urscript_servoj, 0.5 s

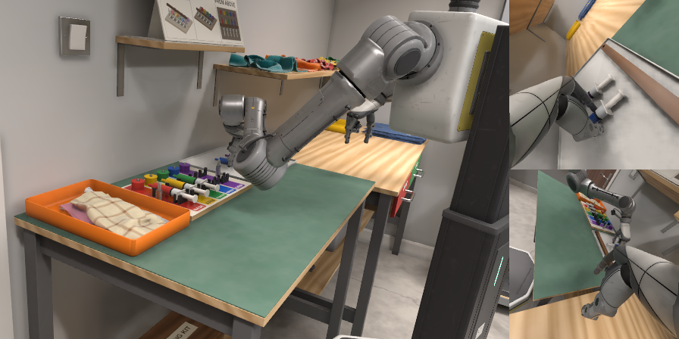R joints 98 80 -143 130 -33 0 99, 408 -223 130, 0 0 -100, 34 94 0, 47, tips 12 8 134, 16 94 136, 7 47 81, -11 43 71. L joints 28 27 -30 101 46 -70 -29, 647 139 21, 19 8 -98, -39 92 0, 16, tips 15 -28 134, 17 -73 136, 7 -47 80, -11 -44 71. Torso joints 758. Base. Camera -400 1083 434, 68 -68 -29, -68 -73 11
servoj([1.7154, 1.4023, -2.5020, 2.2622, -0.5724, 0.0077, 1.7323]) # right
rq_move(141) # right
set_thumb([0.012, 0.008, 0.134]) # right
set_index([0.016, 0.094, 0.136]) # right
set_middle([0.007, 0.047, 0.081]) # right
set_ring([-0.011, 0.043, 0.071]) # right
servoj([0.4819, 0.4732, -0.5164, 1.7683, 0.7953, -1.2274, -0.5042]) # left
rq_move(216) # left
set_thumb([0.015, -0.028, 0.134]) # left
set_index([0.017, -0.073, 0.136]) # left
set_middle([0.007, -0.047, 0.080]) # left
set_ring([-0.011, -0.044, 0.071]) # left
set_torso([0.758])
set_base([0.000, 0.000, 0.0000])

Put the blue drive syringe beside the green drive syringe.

set_index([0.016, 0.093, 0.136]) # right
set_middle([0.007, 0.047, 0.080]) # right
set_ring([-0.011, 0.043, 0.072]) # right
servoj([0.4816, 0.4727, -0.5169, 1.7662, 0.7951, -1.2256, -0.5055]) # left
rq_move(244) # left
set_thumb([0.017, -0.036, 0.134]) # left
set_index([0.017, -0.064, 0.136]) # left
set_base([0.000, 0.000, -0.0004])
